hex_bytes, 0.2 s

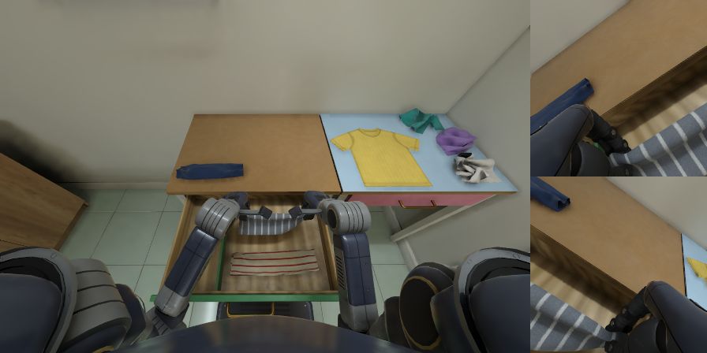R 137 566 248, -11 99 -6, -1 6 100, 0, tips 15 33 124, 23 47 125, 6 47 124, -10 43 56, -22 41 51. L -68 568 247, 10 99 -6, 0 -6 -100, 0, tips 15 -32 124, 24 -47 124, 6 -46 125, -10 -43 56, -22 -41 51. Base. Head 0 54. Camera 1377, 0 81 58, 100 0 0

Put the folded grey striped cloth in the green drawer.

7E97DB8D382A801806FFF8008008008008008008008008008008008008008008007DC8248D67D47FE7F8FFF800800800800800800800800800800800800800800800800800800800800
